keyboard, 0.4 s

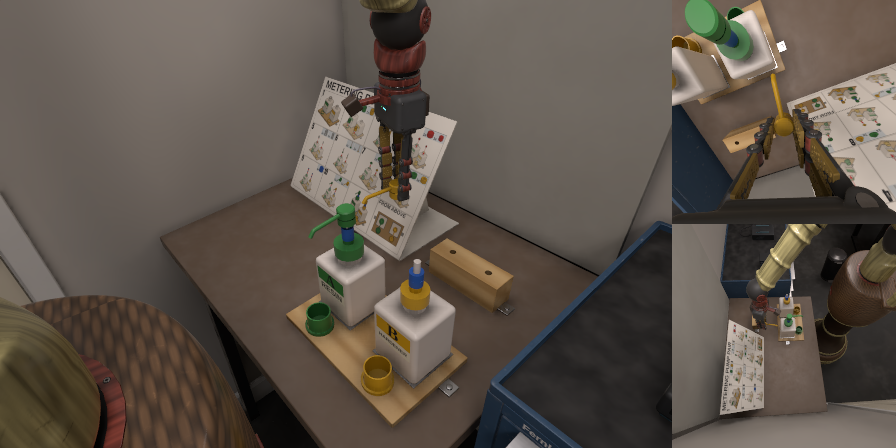R 81 412 669, 0 100 1, -34 -1 94, 28. Base. Camera 610, -5 59 80, 100 8 0

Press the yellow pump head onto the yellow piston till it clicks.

> d17 r29 s88 q5 x10
